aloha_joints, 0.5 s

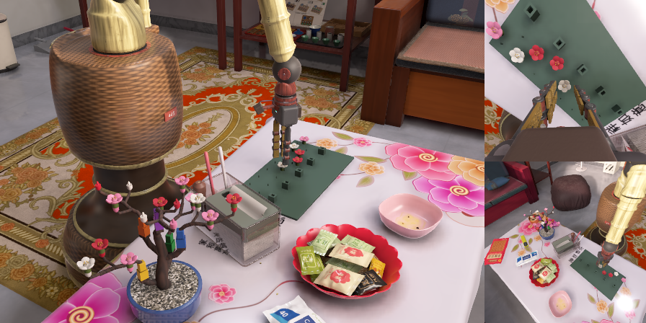R joints -15 36 45 84 0 15 -30, 517 133 64, -1 0 -100, 71 -70 0, 39. Torso joints 68. Base. Camera 1082 -1112 855, -42 75 -51, 87 49 -1
[-0.266, 0.633, 0.793, 1.461, 0.001, 0.257, -0.526, 0.29, 0.068, 0.000, 0.000, 0.000]

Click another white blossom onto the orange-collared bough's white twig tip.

[-0.268, 0.693, 0.801, 1.419, -0.002, 0.231, -0.513, 0.29, 0.068, 0.000, 0.000, 0.000]
